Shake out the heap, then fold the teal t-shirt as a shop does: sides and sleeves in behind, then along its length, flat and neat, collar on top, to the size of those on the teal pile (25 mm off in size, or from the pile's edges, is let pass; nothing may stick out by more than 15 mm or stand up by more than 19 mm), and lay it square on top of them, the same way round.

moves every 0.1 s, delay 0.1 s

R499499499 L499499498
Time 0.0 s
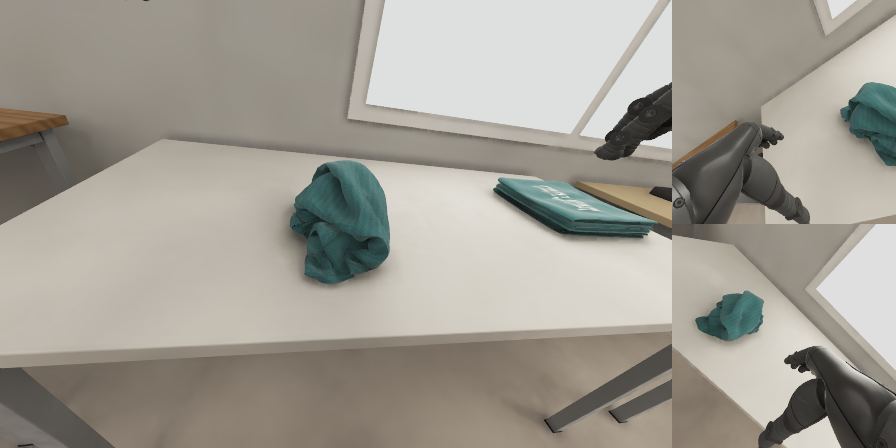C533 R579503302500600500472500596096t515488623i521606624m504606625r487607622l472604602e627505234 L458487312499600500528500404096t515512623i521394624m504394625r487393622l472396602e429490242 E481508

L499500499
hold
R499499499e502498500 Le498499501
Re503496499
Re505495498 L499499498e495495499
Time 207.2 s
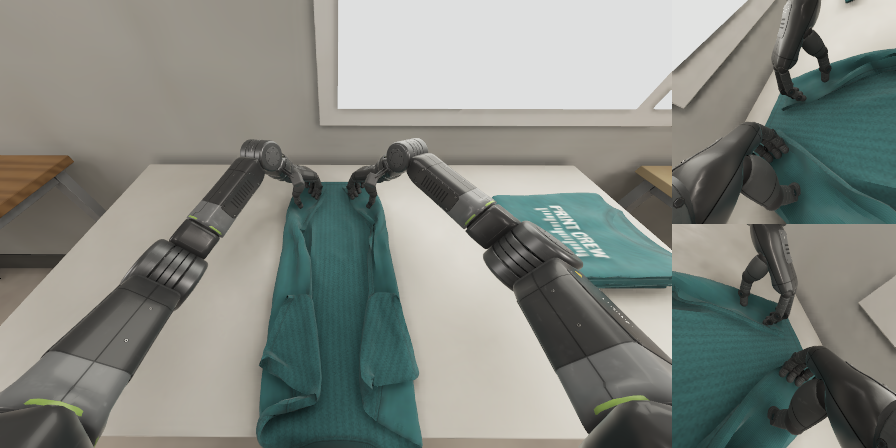C548 R521621388500600500429500571045t515517624i522577625m504577625r488577622l473579609e579578306 L480620389500600500429500429045t515483624i521423626m504423626r488422622l473421609e429587304 E500542

R500495499i499500500 L500496498
R500490499t500500501 L499491499
R500484499501498500500 L499485499501502500500
R500482499501495500500 L500482498501505500500t500500499
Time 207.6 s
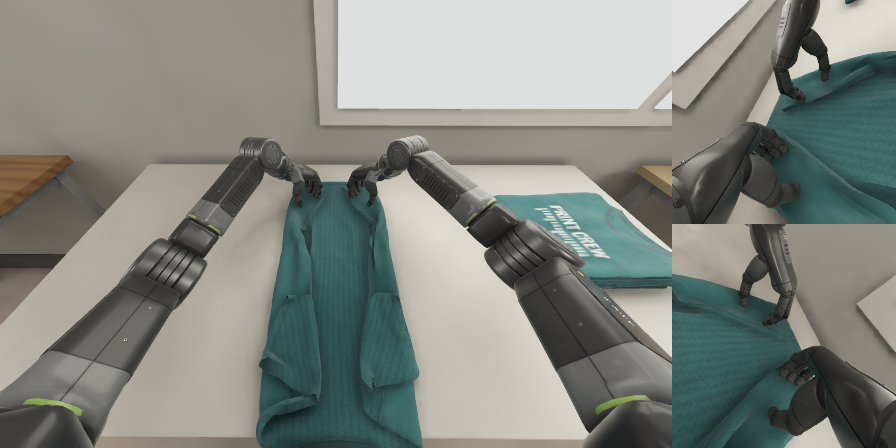C548 R521619388500600500429500571046t515516624i521577625m504577625r488577622l473579609e579578306 L479618388500600500429500429045t515483625i521423626m504422626r488422622l473421609e429586304 E500542

R500484498503490499500 L500484497502510500500i500501500m500501500
R499487496503487499500 L501487496503513501500
R499490494504485499500 L500490495504515501500t500501500
R499491493504485499500 L501491494504515501500
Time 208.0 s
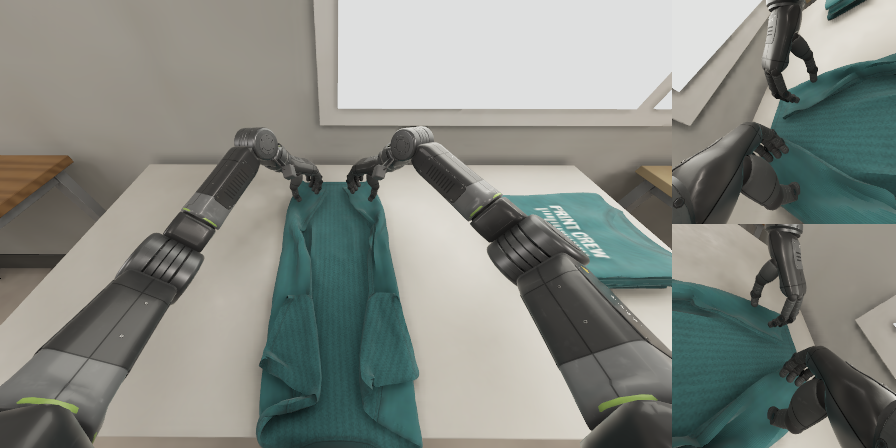C548 R521614388501600503422499562046t515517625i521577625m504577625r488577622l473579609e579575306 L480614388499600503421501438044t515483624i521423626m504423626r488422622l473421609e428584305 E500542

R500493492504485499500 L500492492504516501500
R499494491504485499500 L501493491504516501500
R499495490504484499500 L501494490504515501500
R499496489504485499500 L502496489504515500500
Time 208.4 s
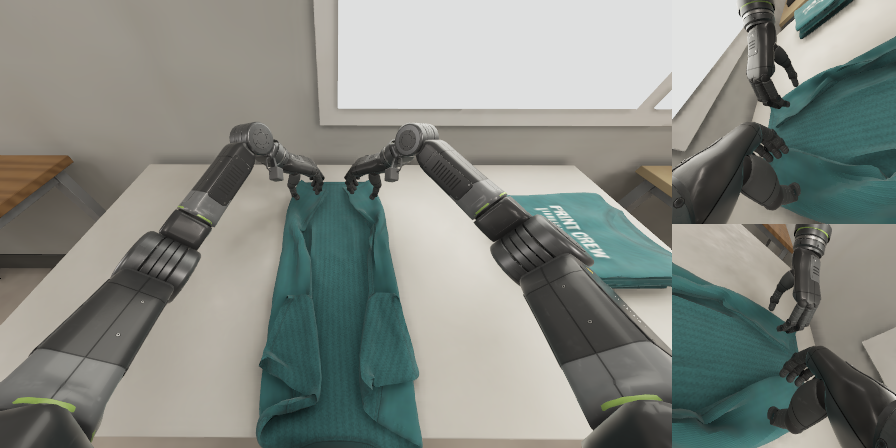C548 R520611385501599510409497542045t515517625i521577625m504577625r488577622l473579609e581575306 L480611385499600509409503459045t515483624i521423626m504423626r488422622l473421609e427583305 E500542

R500497490503488499500 L501497490504512500500
R500498492502491500500 L500498492502509500500
R500498495501495500500 L500499495501505501500
R500499498
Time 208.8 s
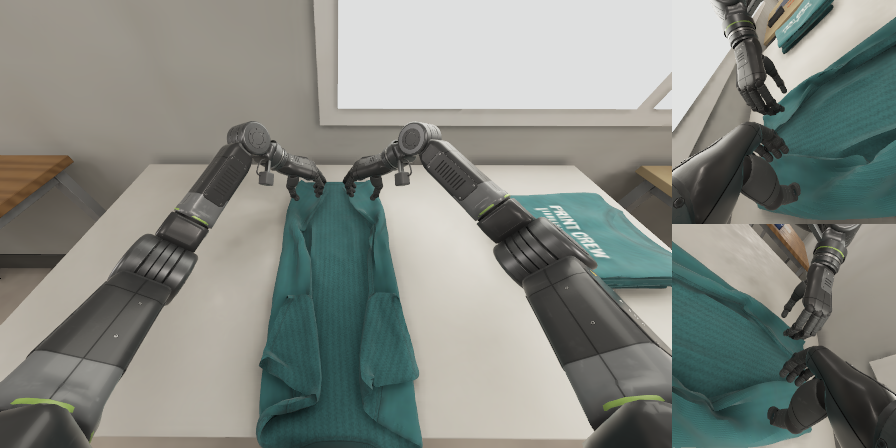C548 R520610382500599514404496527045t515517625i521577625m504577625r488577622l473579609e582576305 L480610382500599514404504474045t515483624i521423626m504423626r488422622l473421609e426584305 E500542

hold
hold
hold
R500500495499499500500t500502499r500497500l500498500 L502500497499501500500t500498500i500502500m500501500r500503500l500503500
R500503492497497500500t500508499i500497500m500499500 L504503494498503500500t500492499i500505499m500503499
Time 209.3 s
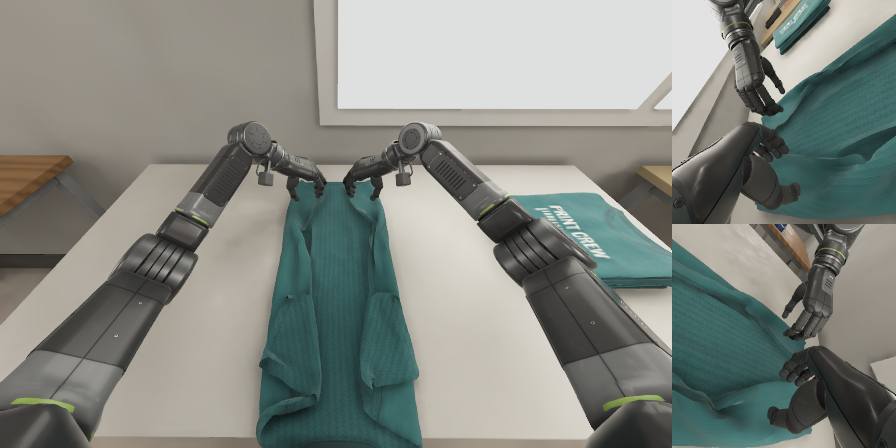C548 R520610382500599514404496526045t515517625i521577625m504577625r488577622l473579609e582576305 L480610382500599514403503475045t515483624i521423626m504423626r488422622l473421609e426584305 E500542

R500508488495495499500t500502500i500498500 L507508491496505500500t500498500i500502500m500501500l500502500
R500512488494494499500t500504500i500498500 L507512490494505500500t500493499i500504499m500503499
R500516490495495500500t501511498i500494499m500496499e496502500 L506516493494505500500t500502500i500499500m500501500
R500518495497497500500t500498500i500499500m500499500e495503500 L503517496
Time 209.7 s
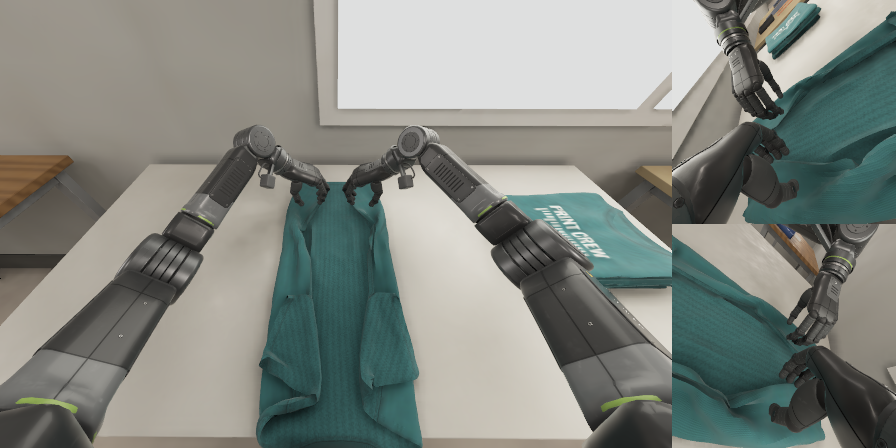C548 R520614378500600507402499520039t515522624i521575625m504576625r488575622l473577609e581577305 L483614379500600508402502480036t515478624i521428625m504426625r488425622l473423609e428584305 E500542

R500516498e495504500 L501515498499502501500
R499512498e496505500 L500511498m500499500
Re497503501 L500505499500500500500
R500501499
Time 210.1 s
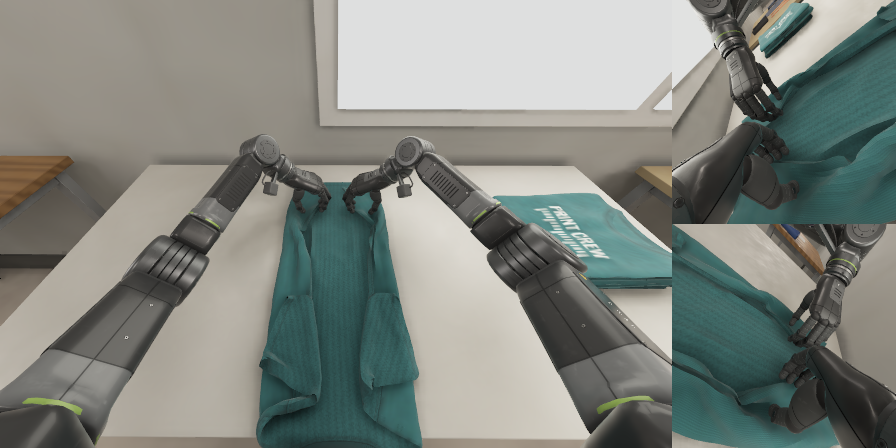C548 R520620377500600505402499518040t515520624i521574625m504574625r488575622l473577609e580579305 L483620378500600505401501483039t515480624i521426625m504426625r488425622l473423609e430585305 E500542

hold
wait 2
Rt500504500i500496500m500496500r500494500l500495500 Lt500496500i500504500m500504500r500505500l500505500
hold
Rt500504500r500494500l500495500 Lt500496500i500504500m500504500r500505500l500505500
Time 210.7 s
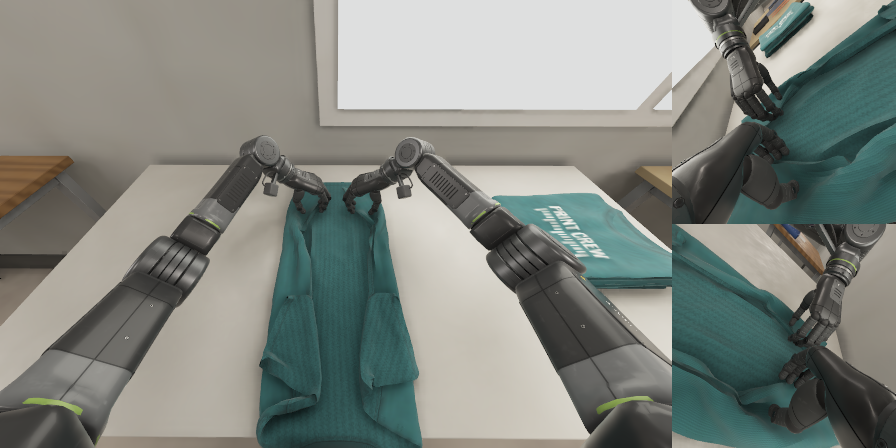C548 R520621377500600506402499518037t515521624i521572625m504573625r488572622l473575609e580579305 L483620378500600505402501483036t515479624i521428625m504427625r488428622l473426609e430585305 E500542

Rt500504500i500496500m500496500r500494500l500495500 Lt500497500i500504500m500504500r500506500l500505500
Ri500496500r500494500l500495500 Lt500497500i500504500m500504500l500505500
Rt500503500i500496500m500496500r500494500l500495500 Lt500497500i500504500m500504500r500506500l500505500
Rt500504500i500496500m500496500r500494500l500495500 Lt500497500i500504500m500504500r500506500l500505500
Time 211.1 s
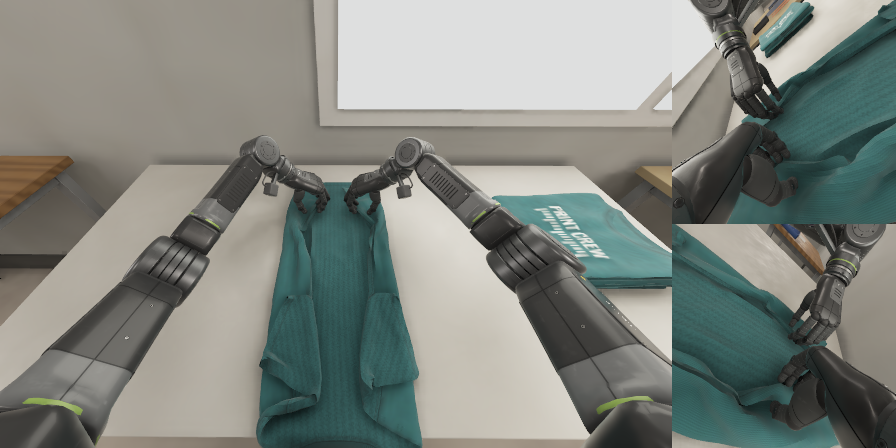C548 R520621377500600506402499518028t515525624i521567625m504568625r488564622l473568609e580579305 L483620378500600505402501483027t515475624i521433625m504432625r488434622l473432609e430585305 E500542

Rt500504500i500496500m500496500r500494500l500495500 Lt500497500i500504500m500504500r500506500l500505500
Rt500504500i500496500m500496500r500494500l500495500 Lt500496500i501504500m500504500r500506500l500505500
Rt500504500i500496500m500496500r500494500l500495500 Lt500496500i501504500m500504500r500506500l500505500
Rt500504500i500496500m500496500r500494499l500495500 Lt500496500i500504500m500504500r500506500l500505500
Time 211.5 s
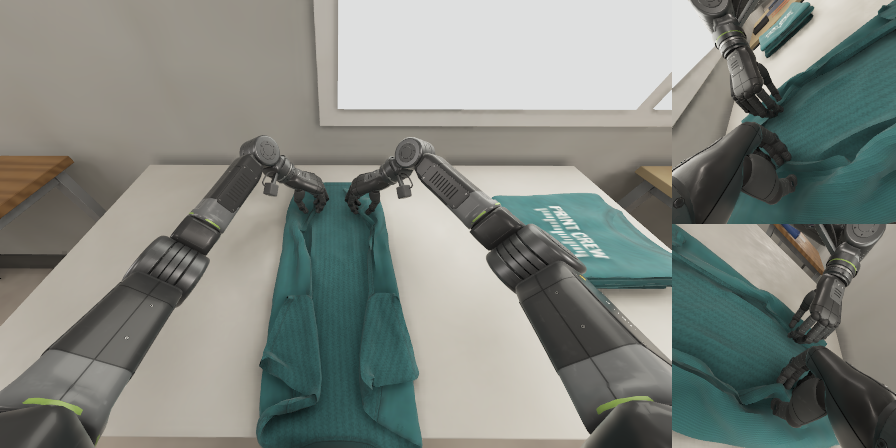C548 R520621377500600506402499518019t515529624i521562625m504563625r488557622l472562609e580579305 L483620378500600505402501483019t515472624i521438625m504437625r488441622l472438609e430585305 E500542

Rt500505500i500496500m499496500r500494499l500495500 Lt500496500i500504500m500505500r500506500l500505500
Rt500505500i500496500m499496500r500494500l500495500 Lt500496500i500504500m500505500r500506499l500505500
Rt500505500i500496500m500496500l500495500 Lt500496500i500505500m500505500r500506499l500505500
Rt500505500i500495500m500496500r500496500l500495500 Lt500496500i500505500m500505500r500505500l500505500
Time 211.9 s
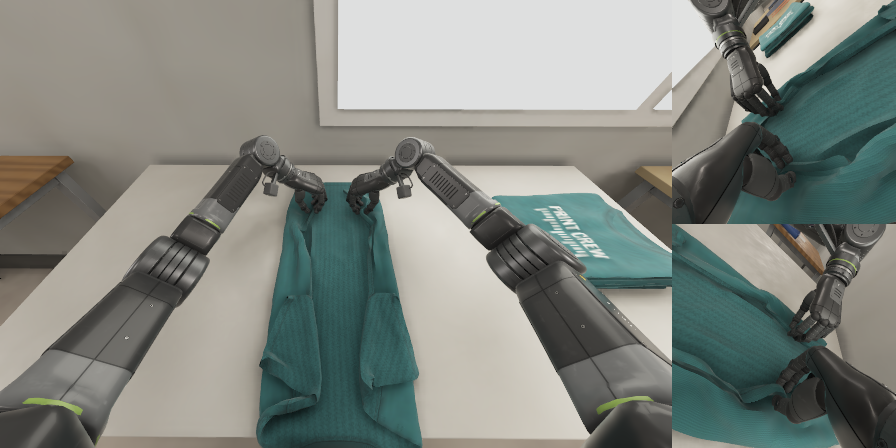C548 R520621377500600506402499518011t515533624i521558625m504559625r488551622l472557609e580579305 L483620378500600505402501483011t515468624i521442625m504442625r488448622l472444609e430585305 E500542

Rt500505500i500495500m500496500l500494500 Lt500495500i500505500m500505500l500505500
Rt500505500i500495500m500496500 Lt500495500i500505500m500505500l500505500
Rt500506500i500495500m500496501 Lt500495500i500505500m500505500
Rt500507500i500494499m500495500 Lt500495500i500506499m500505500
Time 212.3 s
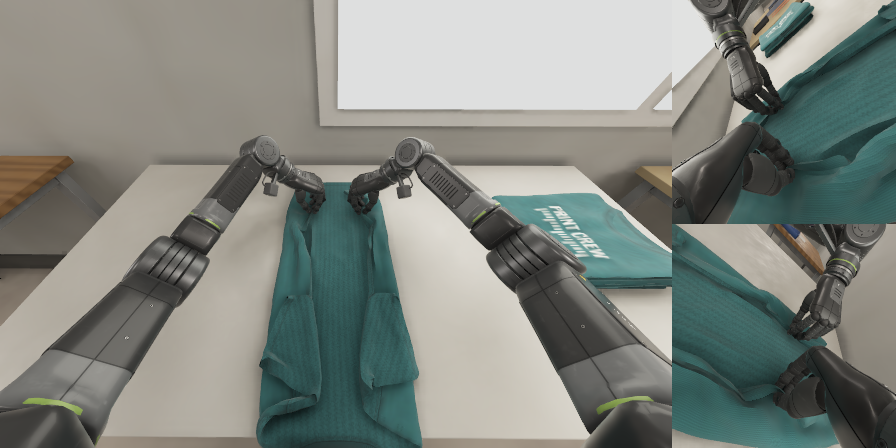C548 R520621377500600506402499518002t515537625i521554626m504554625r488547622l472550609e580579305 L483620378500600505402501483000t515463624i521447626m504448625r488453622l472450609e430585305 E500542

Rt500509499i500493498m500494500 Lt500494500m500504500l501500500
Rt500506498i500495499m500498499 Lt500493499
Rt501520493i499489496m501494497 Lt501484494i498509496m500504497
Rt503532486i498482493m501491495 Lt503472487i497516493m501508495
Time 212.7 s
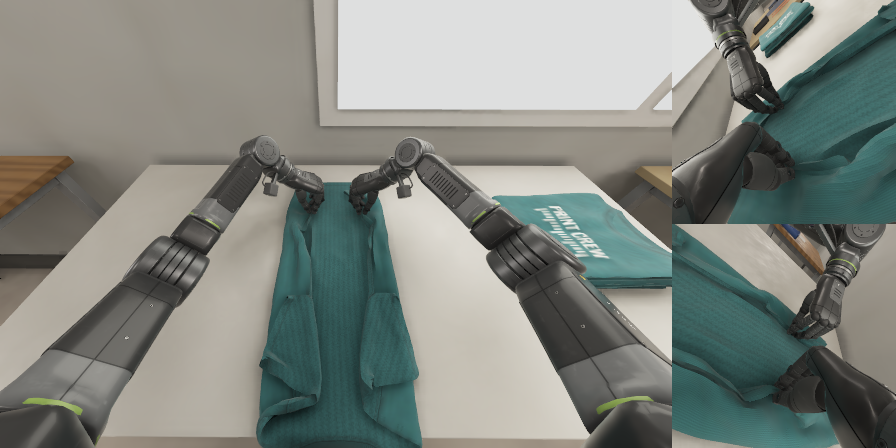C548 R520621377500600506402499518000t515537626i521552626m503552627r488547622l472549609e580579305 L483620378500600505402501483000t515462626i522449626m504451627r488453622l473451609e430585305 E500542

Rt505541480i497479490m501488494 Lt505463481i497522490m501511494
Rm501489494
R499499499i497479490 Li494519491
Rr501496498 L501499499t505466482
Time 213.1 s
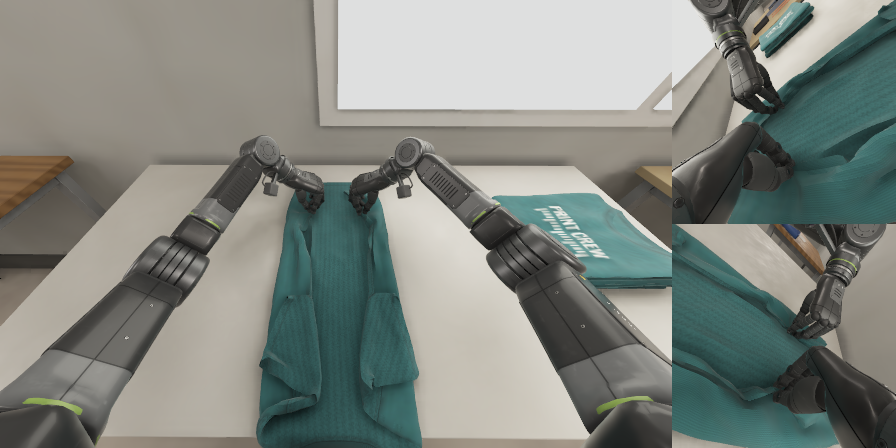C548 R520621377500600506402499518000t515539626i523552626m502552626r488547622l472549609e580579305 L483620378500600505402501483000t514459624i522451625m506451626r488453622l473451609e430585305 E500542

hold
hold
R499499499
L501499499
hold
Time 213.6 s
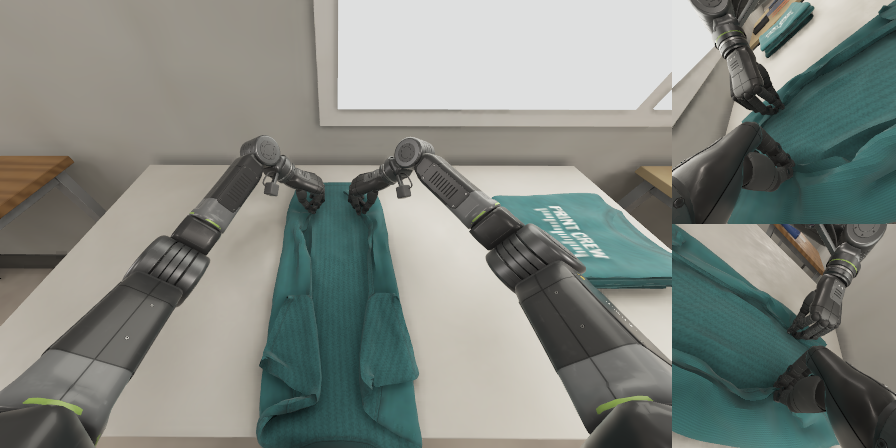C548 R520621377500600506402499518000t515540626i522552626m504554627r489543620l472549609e580579305 L484620378500600505402501483000t514459624i522452625m506451626r488453622l473451609e430585305 E500542

hold
R499499498
L501499498
hold
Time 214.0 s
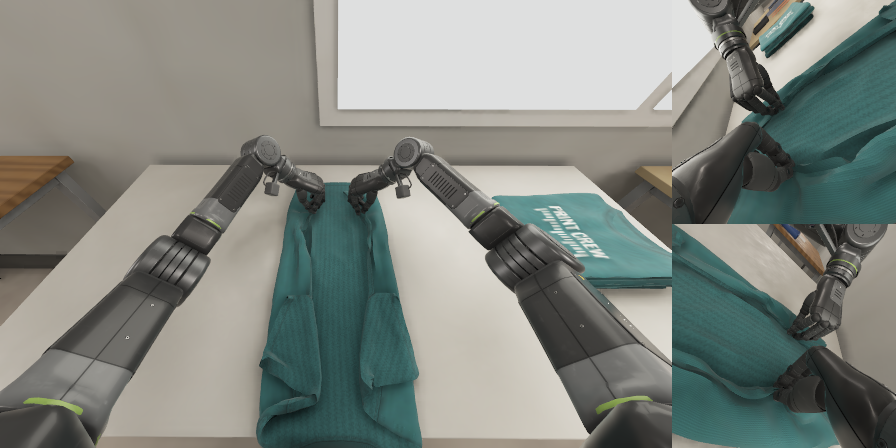C548 R519621377500600506402499518000t516541625i522552626m504552626r489543620l472549609e580579305 L484620378500600505402501483000t514459624i522452625m506451626r488453622l473451609e431585305 E500542

hold
hold
R499499499 L501499499
hold
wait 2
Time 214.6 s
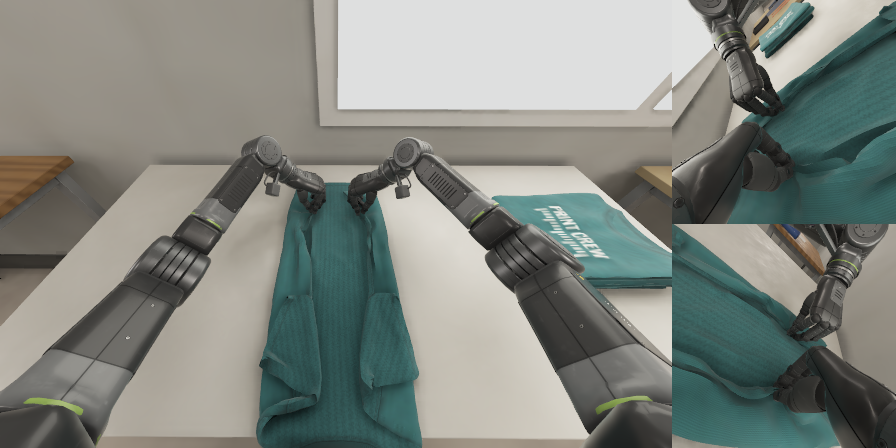C548 R519621377500600506402499518000t516541625i522552626m504551626r489543620l472549609e580579305 L484620378500600505402501483000t514459624i522452625m506451626r488453622l473451609e431585305 E500542

hold
R500497499 L500498499
R500495500 L500496500
R500493500 L500493500
R500492501m501489494 L500492501
R499492502501500500500 L500492502501500500500
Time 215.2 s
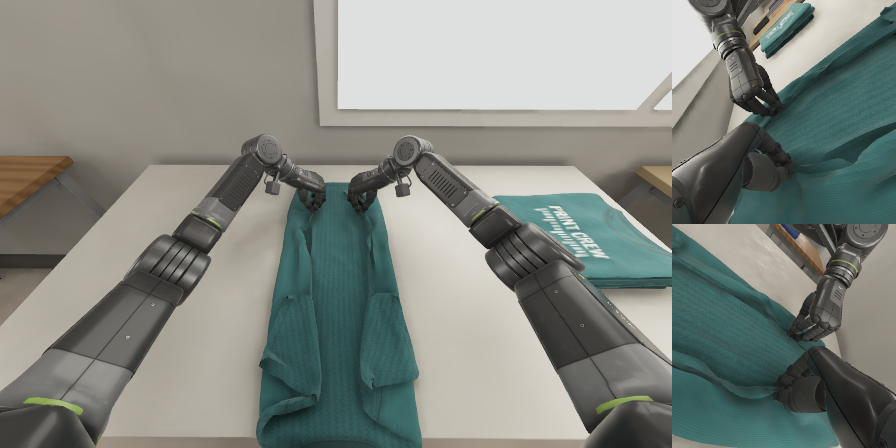C548 R519619377500600506402499518000t516541625i522552626m504551626r489543620l472549609e580578305 L484619378500600505402501483000t514459624i522452625m506451626r488453622l473451609e431585305 E500542

R499493503502500500500 L500493503502500500500
R499495504503500500500t504537481 L500495504503500500500
R499496506503500500500 L500496505504500500500
R499497507503500500500 L500497506
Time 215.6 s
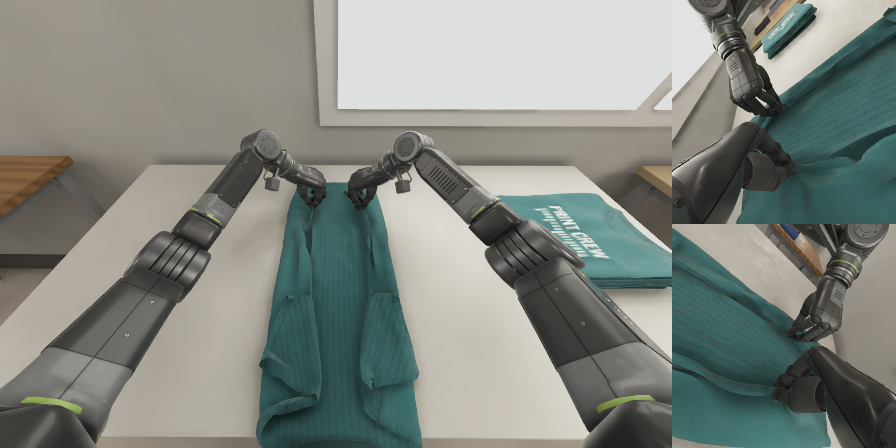C548 R519617379500600508402499518000t516541625i522552626m503551626r489543620l472549609e579577306 L485617380500600507402501483000t514459624i522452625m506451626r488453622l473451609e431584306 E500542

R499498506503500500500 L499498507503500500500
R499498505 L499498506
R499498503502500500500 L500499503502500500500
R499498502
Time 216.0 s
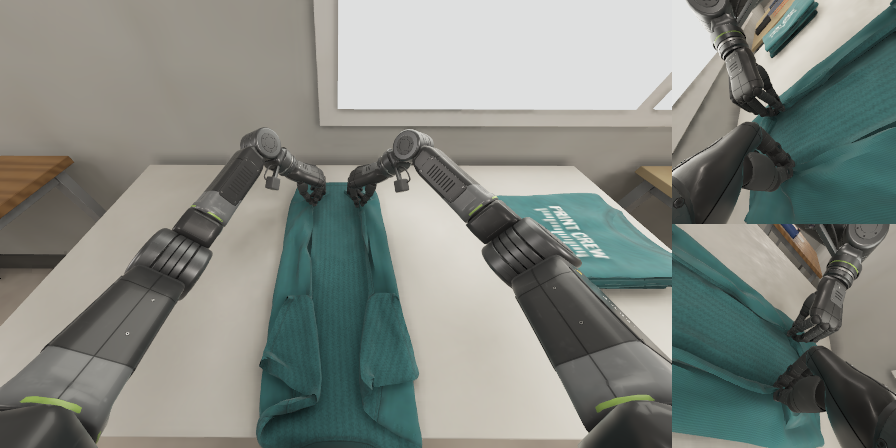C548 R519617381500599511402498518000t516541625i522552626m503551626r489543620l472549609e578577307 L484616383500599511402502483000t514459624i522452625m506451626r488453622l473451609e432582307 E500542

L500499499
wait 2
L500499499
hold
R498502500 L501502500
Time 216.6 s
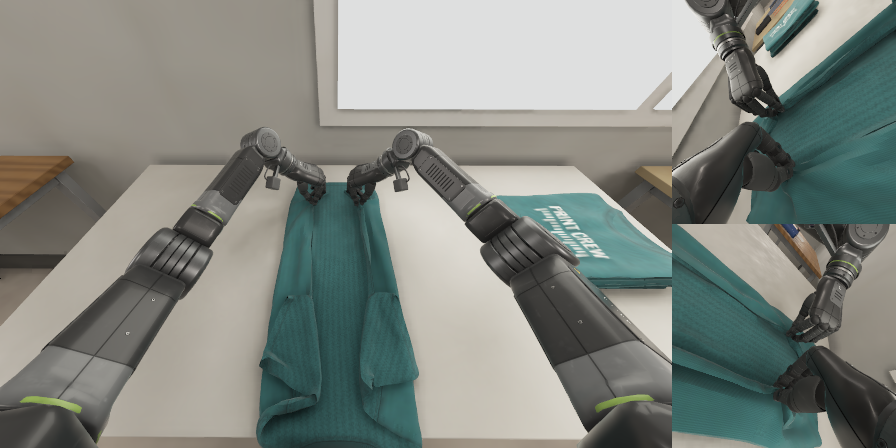C548 R518617382500599512402498518000t516541625i522552626m503551626r489543620l472549609e577577307 L484616384500599512402502483000t514459624i522452625m506451626r488453622l473451609e432582307 E500542

R497505501 L502506501
R496508502 L503508502
R497507502 L502508502
R497504501 L501504501
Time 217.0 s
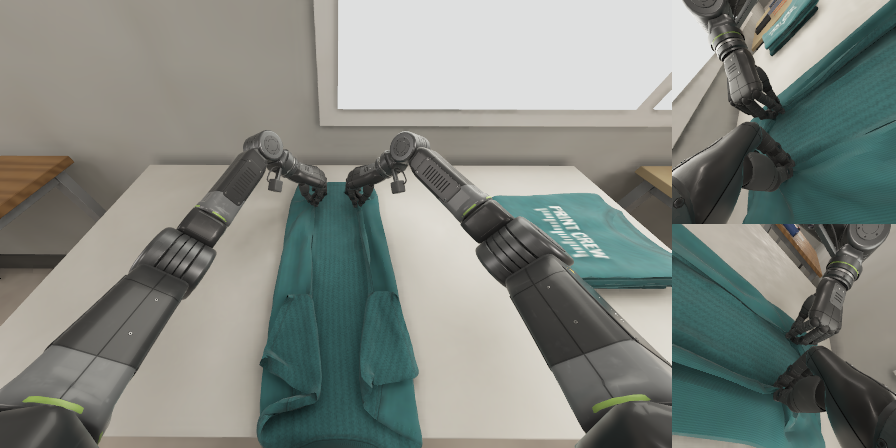C548 R517619383500599512402498518000t516541625i522552626m503551626r489543620l472549609e575577307 L485619385500599512402502483000t514459624i522452625m506451626r488453622l473451609e434582307 E500542

hold
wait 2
L500500499
R501499499t503532484i497481491m502493495r499503501l500502500 Lt505470485i497515493m499508495r500498500l499498500
Rt501513493i498496497m501504498r499511502l499508501 L499499499t503489494i499500499m498496498r500493500l498489501
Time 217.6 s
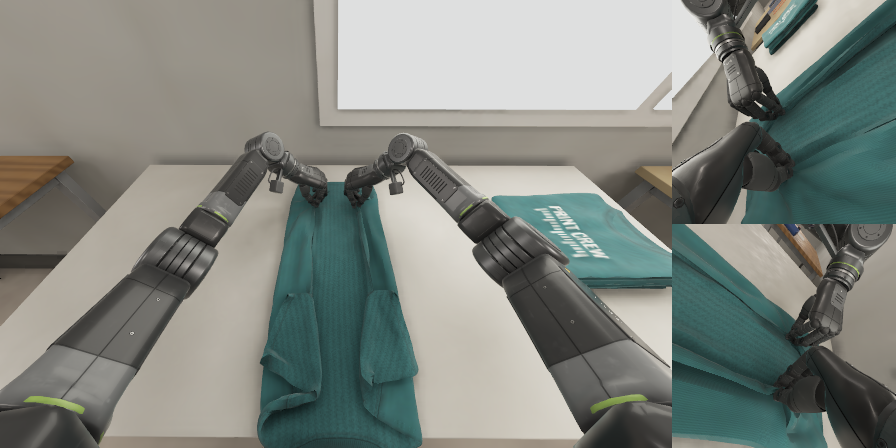C548 R517620384500599512402498518000t516541625i522552626m503551626r489543620l472549609e574577307 L485620385500599512402502483000t514459624i522452625m506451626r488453622l473451609e435582307 E500542

R502499499t499488499i499513499m501513499r499521502l499518501 L498499499t501512500i500482501m498484500r499476502l498482501
R502499499t499479500i499519499m500516500r499522502l500520500 Lt501521501i499480501m499480500r500476500l500478500
R502499499t500476500i500519499m500515500r500515500l501514499 L498499499t502524501i499479499m500482500r500482500l501486499
R502499499t500486500i500511500m500511501r500509500l501507499 L498498499t500514500i499488499r500494498l502493499
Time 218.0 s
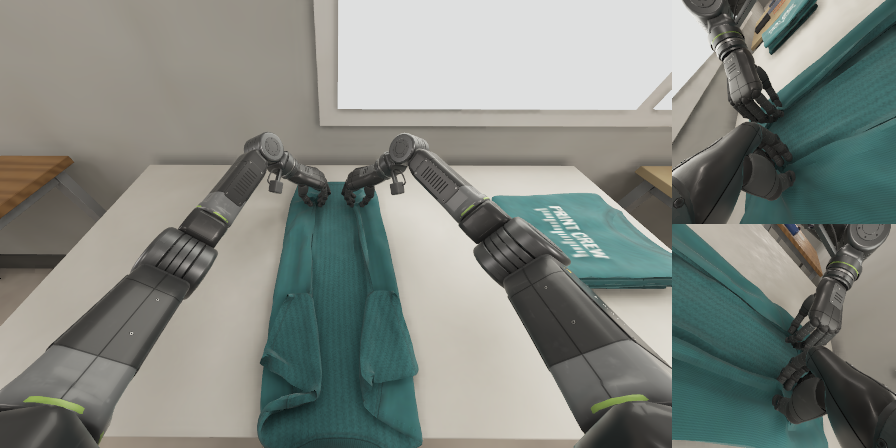C548 R518620384500599512402498518022t515529625i521566625m504565625r487565622l471568610e575577307 L485620385500599512402502483022t515471625i522435626m504434625r487431623l471431610e434582307 E500542

R502498499t500496499i500503500r500507499l501505499 L497499498t500504500i499495500l501496499
R502498499t500501500r500505500 L497499498m500499500
R502499499 Lt500499500i500501500
R502499499l500501500 L498498499
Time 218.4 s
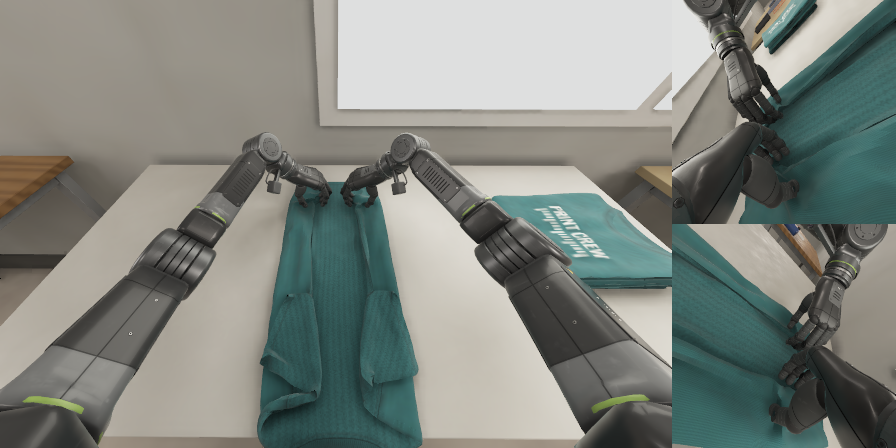C548 R518620384500599512402498518037t515521624i521573625m504573626r487573621l473574609e575577307 L484620385500599512402502483037t515479625i521427626m504427625r487428621l472425609e434583307 E500542

hold
hold
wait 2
R500494498 L499494499
R501488498 L499488499
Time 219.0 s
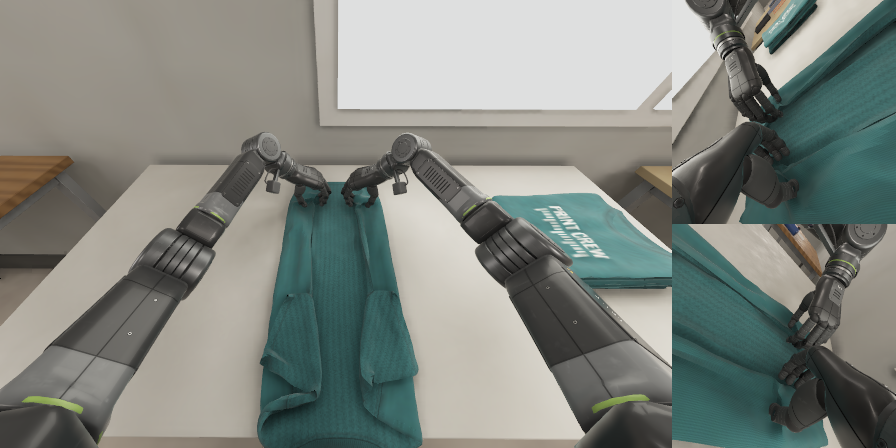C548 R519620384500599512402498518037t515521624i521573625m504573626r487573622l472575609e575577307 L484620385500599512402502483036t515479624i521428625m504427625r487428621l472425609e433583307 E500542

R502481499500501500500 L498482499500499500500
R502479499500504500500 L498479499500496500500
R503481501500508501500 L497481500500492499500
R504485502500512502500 L496484501500488498500
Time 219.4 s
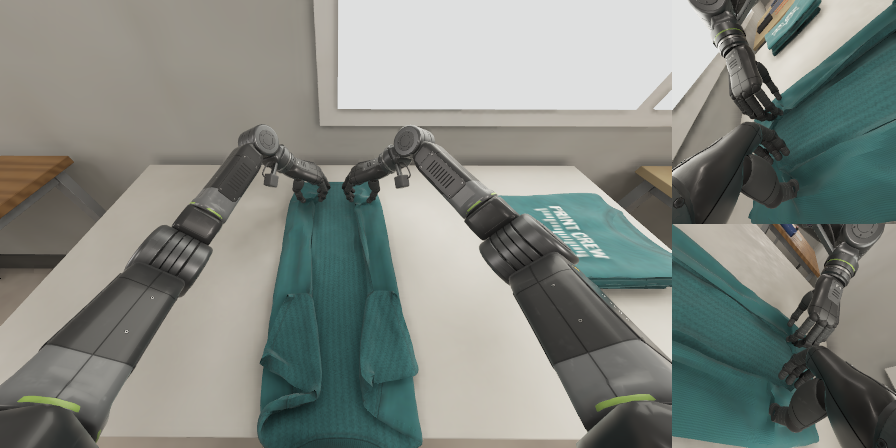C548 R519614384500599512402498520037t515521624i521573625m504573626r487573622l472575609e577575307 L483614385500599512402502481036t515479624i521428625m504427625r487428621l472425609e432581307 E500542

R504488504499514502500 L494488503499486498500
R503490505499514502500e507495500 L493489505499485498500
R504491508499514501500 L492492506499486499500
R505493508500514501500 L492494506500486499500e493499499
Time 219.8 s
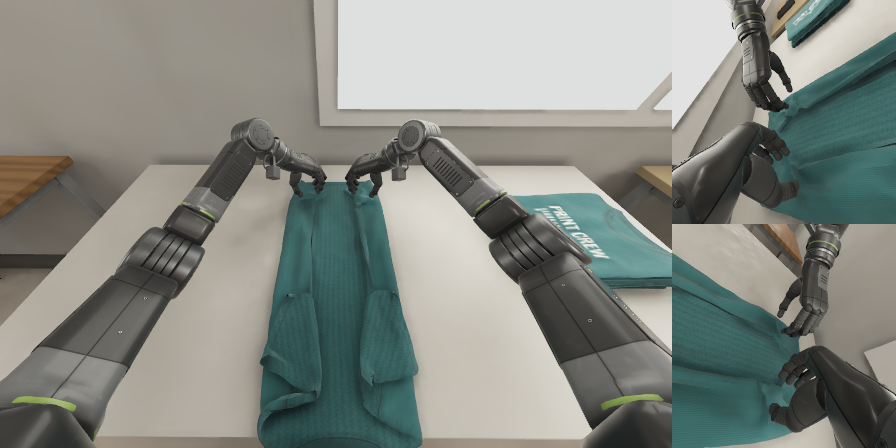C548 R521609386500599511407496537037t515521624i521573625m504573626r487573622l472575609e580574307 L481609386500599511407504463036t515479624i521428625m504427625r487428621l472425609e429581306 E500542

R504495507500512501500 L493495506500488499500e494498499
R503498505500509501500 L494497504500491499500
R502498503
L498499500
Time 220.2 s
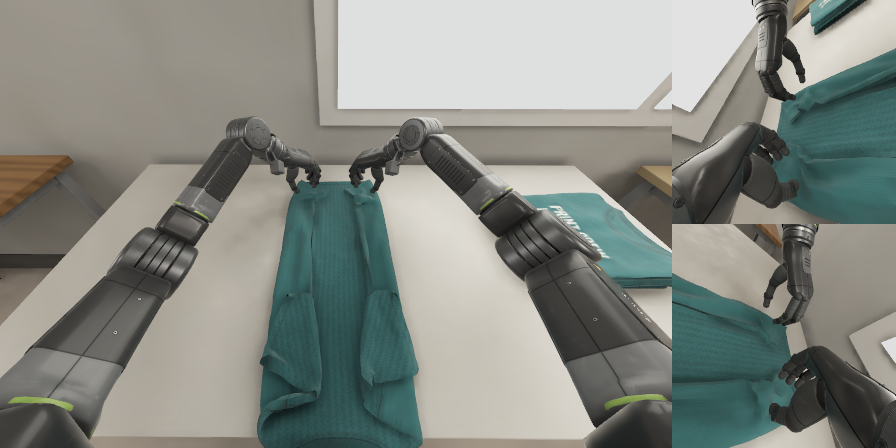C548 R523607389500599511415495552037t515521624i521573625m504573626r487573622l472575609e582573307 L478607389500599510415505448036t515479624i521428625m504427625r487428621l472425609e427581306 E500542

hold
L500499499
hold
B497500500
B490500500
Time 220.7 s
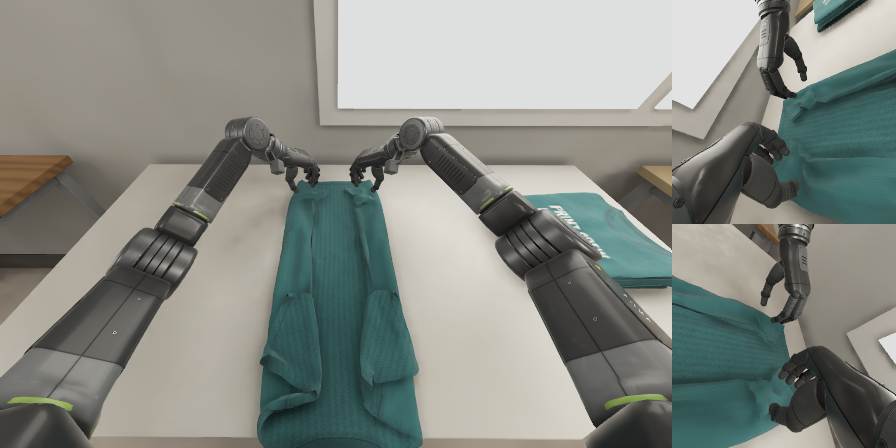C548 R523607389500599511415495553037t515521624i521573625m504573626r487573622l472575609e581573307 L478607389500599510415505447036t515479624i521428625m504427625r487428621l472425609e426581306 E500542

B479500500
R500497496 B468500501
B457500501
B449500501
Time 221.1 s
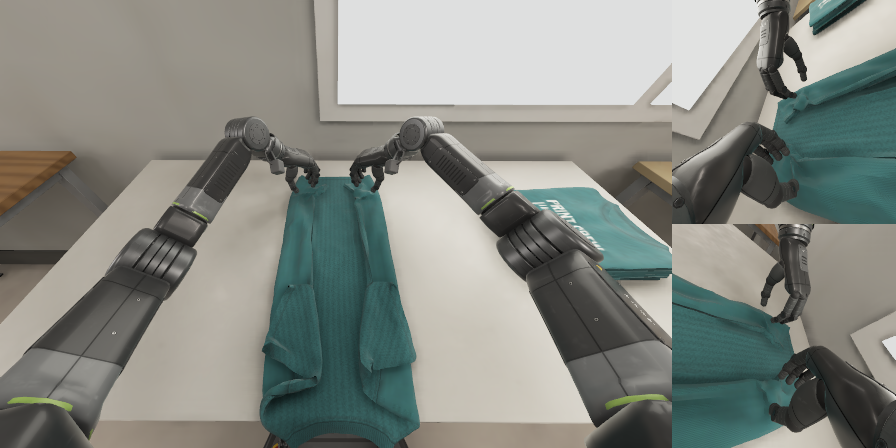C549 R523608388500599510415495553037t515521624i521573625m504573626r487573622l472575609e582572305 L478608388500600510415505447036t515479624i521428625m504427625r487428621l472425609e426581304 E500542

B443500501
B438500501
B434500501
B433500501
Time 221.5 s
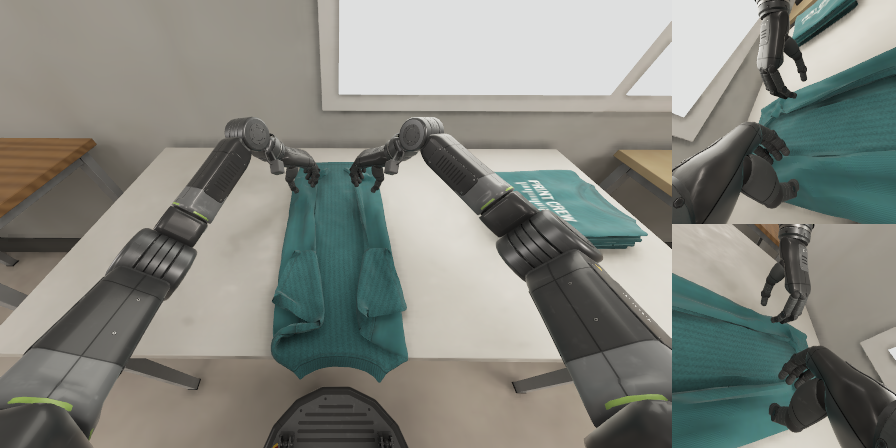C548 R523607389500599511415495553037t515521624i521573625m504573626r487573622l472575609e582573303 L478607389500599510415505448036t515479624i521428625m504427625r487428621l472425609e426581302 E500542

B435500501
B437500501
B443500501
B449500501
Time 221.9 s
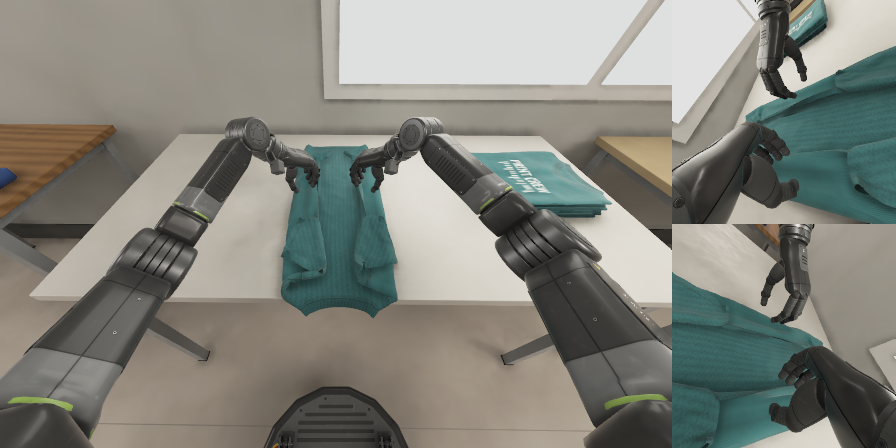C548 R523607389500599511415495553037t515521624i521573625m504573626r487573622l472575609e581573304 L478607389500599511415506448036t515479624i521428625m504427625r487428621l472425609e426581303 E500542

B458500501
B468500501
B478500501
B490500500
